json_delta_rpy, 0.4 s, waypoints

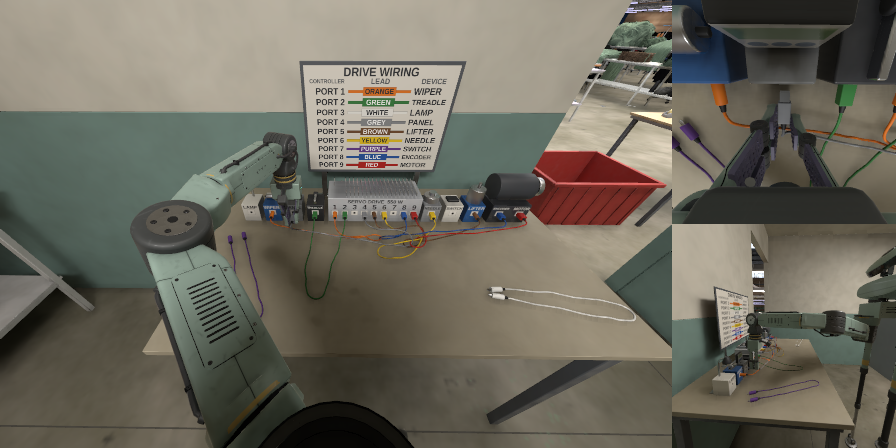R 854 146 55, 4 0 -100, -1 -100 0, 15. Base. Head 0 40. Camera 241 0 542, 77 0 -64, 0 -100 0

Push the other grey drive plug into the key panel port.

{"arm": {"position": {"x": 7.1, "y": 1.9, "z": 0.3}, "grip": 0.00}, "base": {"forward": -0.1, "left": 0.1, "turn_left": 0.0}}
